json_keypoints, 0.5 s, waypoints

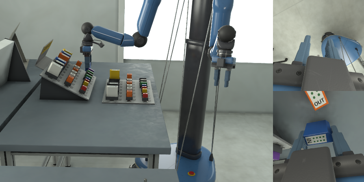R 375 -486 58, 0 0 -100, -78 -63 0, 55. L 361 384 143, 17 10 -98, 12 -99 -8, 36. Base. Camera 1663 950 588, -73 -59 -34, -64 77 4
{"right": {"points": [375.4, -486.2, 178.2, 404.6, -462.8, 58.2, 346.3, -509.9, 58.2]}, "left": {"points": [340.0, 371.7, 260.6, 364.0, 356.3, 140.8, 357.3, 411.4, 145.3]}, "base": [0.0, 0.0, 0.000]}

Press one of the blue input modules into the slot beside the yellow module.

{"right": {"points": [361.0, -381.5, 250.7, 388.1, -361.1, 131.1, 367.6, -422.9, 133.6]}, "left": {"points": [339.7, 372.1, 260.6, 363.8, 356.7, 140.7, 357.1, 411.8, 145.2]}, "base": [0.1, 0.1, 0.000]}
